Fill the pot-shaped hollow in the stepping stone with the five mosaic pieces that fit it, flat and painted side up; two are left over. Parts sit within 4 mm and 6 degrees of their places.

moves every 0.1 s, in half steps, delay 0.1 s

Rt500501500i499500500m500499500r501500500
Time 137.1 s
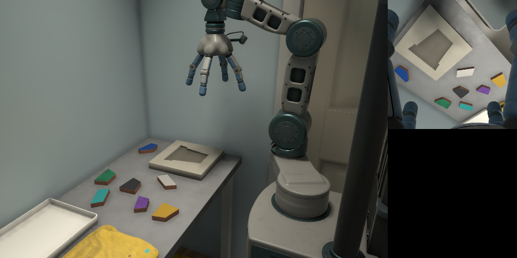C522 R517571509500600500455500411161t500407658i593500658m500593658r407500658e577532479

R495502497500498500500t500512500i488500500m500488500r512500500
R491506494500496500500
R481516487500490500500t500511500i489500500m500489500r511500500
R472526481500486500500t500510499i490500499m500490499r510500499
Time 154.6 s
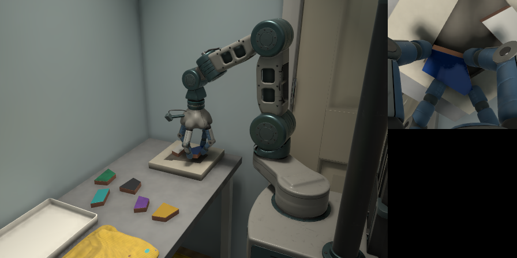C522 R502634515499600500555500583073t500454657i532500657m500545657r475500656e555532481

R504506497i488498496m499486497r506498498
R500500500500502500500i488498496m499486497r506498498
Ri488498496m499486497r506498498
Ri488498496m499486497r506498498
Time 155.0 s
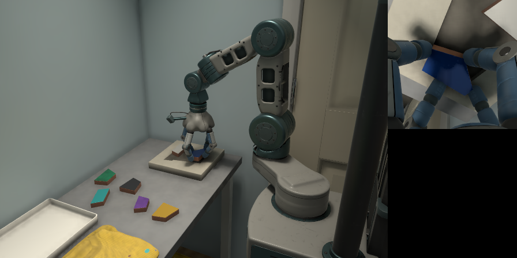C522 R503635514500600500560500580073t500454657i532500657m500545657r475500656e555532481

R500500500i488498496m499486497r506498498
R498504502500496502500i488498496m499486497r506498498
R499508504501492504500i488498496m499486497r506498498
R498510502500492502500i488498496m499486497r506498498
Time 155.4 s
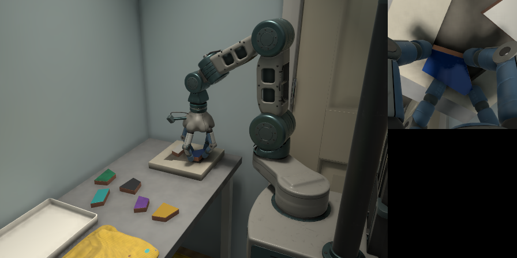C522 R503636515499600500558501582073t500454657i532500657m500545657r475500656e555532481

R498508500500496498500i488498495m499486497r506498497
R500506498499498496500i488498495m499486497r506498497
R506502497i488498495m499486497r506498497
Rt500505499i494499498m499493499r503499499
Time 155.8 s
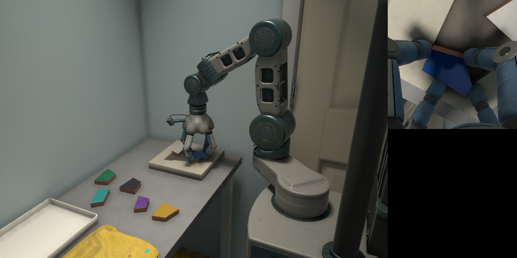C522 R503638515500600500556500583073t500454657i532500657m500545657r475500656e553532482

Rt500500501i500500501m500501500r500500501
Rt500498500i502500500m500502500r498500500
R502500500t500496500i504500500m500504500r496500500
Rt500491499i515500499m500509500r483500500
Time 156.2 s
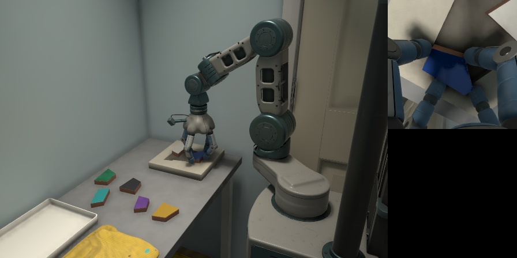C522 R504637514500600500556500583078t500451657i534500658m500548657r473500656e554532482

Rt500491500i521500499m500508500r477500501
Rt500497500i515500500m500503500r480500501
Rt500503500m500498500
Rt500505500i501500500
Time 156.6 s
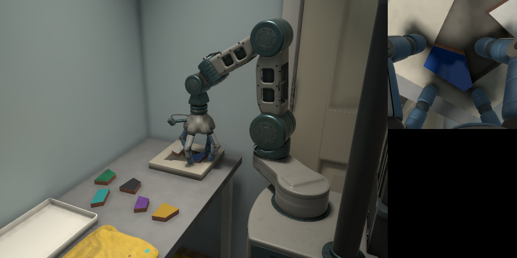C522 R504637514500600500556500583089t500445657i551500657m500553657r451500657e554532482

Rr497500500
hold
hold
R500488500
R498474498
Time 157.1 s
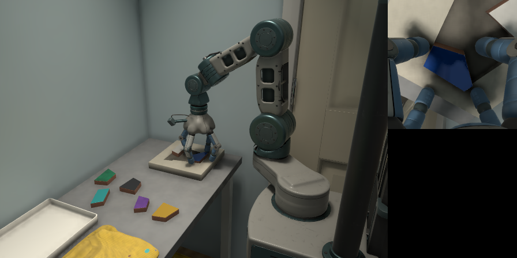C522 R504637514500600500556500583084t500449657i551500657m500551657r449500657e554532482

R491456485500488500500
R481446473500474500500e524500487
R478462470500470500500
R483486475500476500500
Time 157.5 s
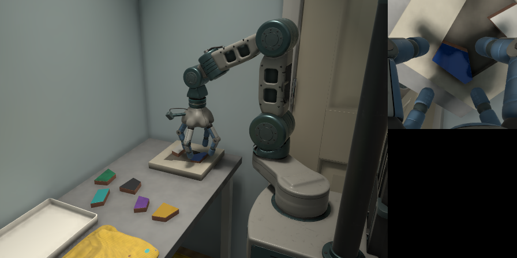C522 R501628511500600500546500589084t500449657i551500657m500551657r449500657e558532479

R489500484500486500500
hold
hold
hold
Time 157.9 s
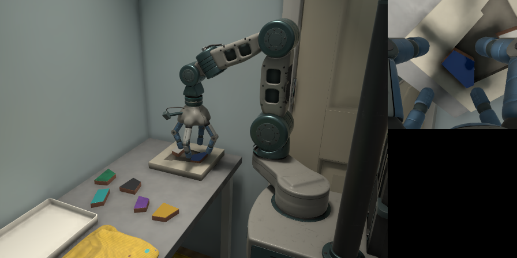C522 R499627508500600500538500592084t500449657i551500657m500551657r449500657e558532479

Ri501500500m500500501
Rt500494502i512500502m500506502r489500502
Rt500481504i535500501m500520504r465500501
Rt500470503i556500492m500533502r444500492
Rt500465498i558500482m500534499r441500482
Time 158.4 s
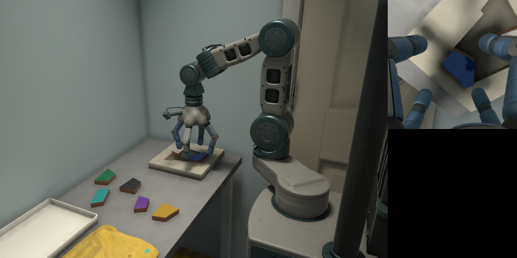C522 R499628508500600500538500592106t500437661i571500660m500562660r430500660e558532479

Ri538500484m500526496r459500481
Ri521500487
Ri511500491r490500491
hold
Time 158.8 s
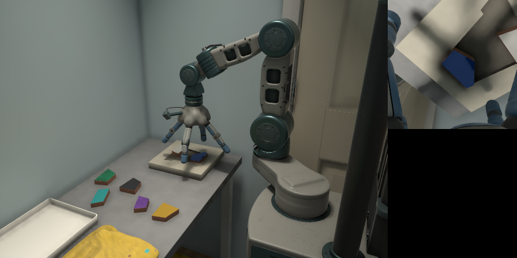C522 R499628508500600500538500592161t500407658i619500643m500592658r380500642e558532479

R498500498500498500500t500505500m500494500
R492500489500488498500t500512500m500488500
R483500475500476498500t500512500m500488500
R469502457500460498500t500511500m500489500
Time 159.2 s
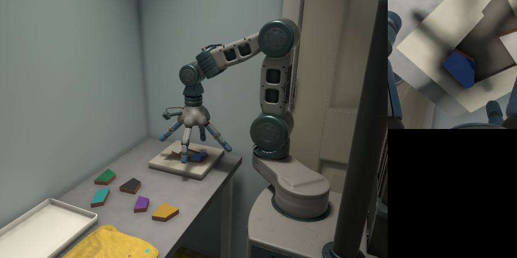C522 R498628507500600500533500594151t500415658i624500638m500585658r376500638e557532479

R458504441500444498500t500511500m500489500
R447504425499430496500t500511500m500489500
R439506414499418496500t500511500m500489500
R436504409499414496500t500511500m500489500
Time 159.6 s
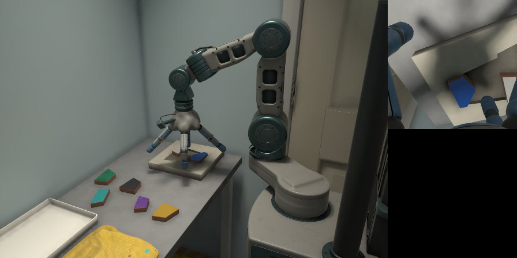C522 R489628493502600501490500599125t500429658i624500638m500573658r376500638e549532477

R435502407501414496500t500511500m500489500
R435500407502414498500t500511500m500489500
R435500407502412498500t500511500m500489500
R436500409502412498500t500511500m500489500
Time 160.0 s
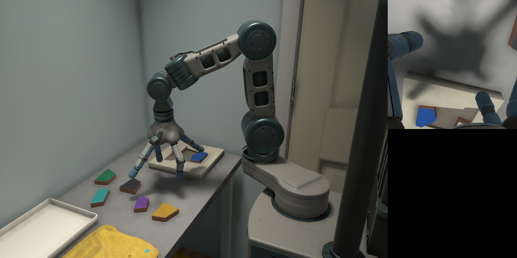C522 R476629473504600504432500573099t500442658i624500638m500560658r376500638e536533472

R436502410504416499500t500512500m500488500
R446508423504428499500t500512500m500488500
R457512437502442500500t500513500m500488500
R471516457500460500500t500506500m500487500
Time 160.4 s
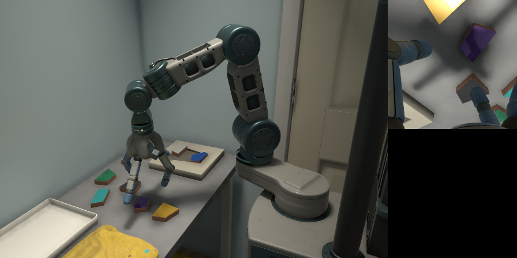C522 R463630456503600508403501525071t500457658i624500638m500547658r376500638e525535464

R481516473500476502500t500506500m500494500
R492510489500488502500m500494500
Rt500504499m500496499
Rt500507498i498500502m500490497r502500502
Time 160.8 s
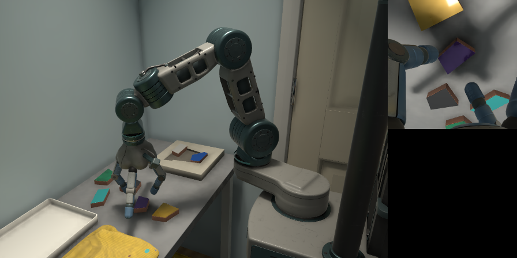C522 R460632451501600509400500508055t500464658i624500638m500538658r376500638e522536462

R500500500t500501500i500500499m500498500r500500499
hold
R500510500t500497501i501500499r499500499
R500530502
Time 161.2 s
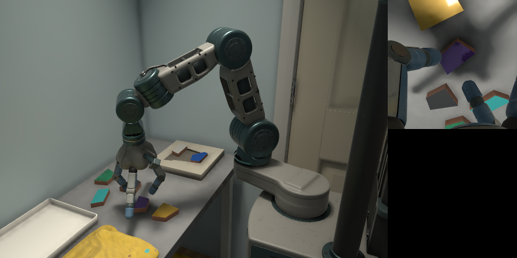C522 R460633451501600509400500508049t500466658i624500638m500534657r376500638e522536462

R500544502t500501500m500499500
R500546500
R502534500t500512500m500488500
R500520500t500512500m500488500
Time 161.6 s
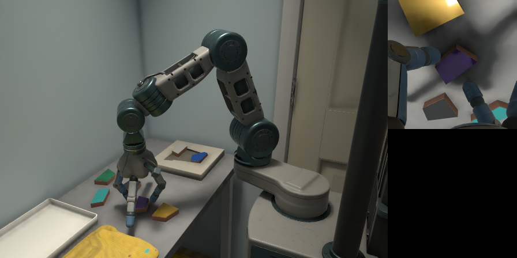C522 R460641451501600509400500509048t500467658i624500638m500534658r376500638e518537461

R500508500t500502499m500497499
Rt500505498i498500502m500492497r502500502
Rt500508496i494500505m500488494r506500505
Rt500510496i493500506m500486494r507500506
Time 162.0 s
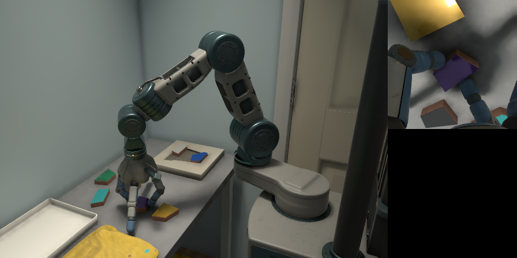C522 R460643451501600509400500508032t500475657i623500639m500525657r377500639e517537461

Ri493500506r507500506
R500498500i493500505r507500505
R500488500t500507497i493500505r507500505
R500474502i493500505r507500505
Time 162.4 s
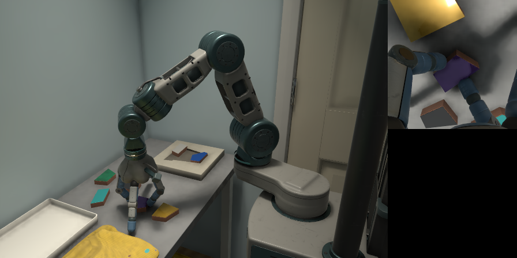C522 R460643451501600509400500508030t500476656i615500646m500525657r385500646e518537461

R505456513500502500500i493500505r507500505
R508444529500506502500i493500505r507500505
R514444550500508502500i493500504r507500504
R519456568500510502500i496500502r504500502
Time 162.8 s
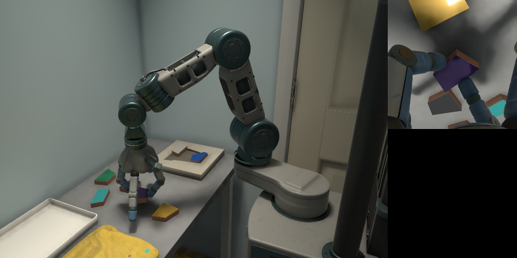C522 R461633455500600509401499511030t500476656i607500651m500525657r393500651e525535464

R525476587501516504500
R529492600501518506500i497500501m500487494r503500501
R531500608501518506500i496500502r504500502
R531500608503518506500e536500540
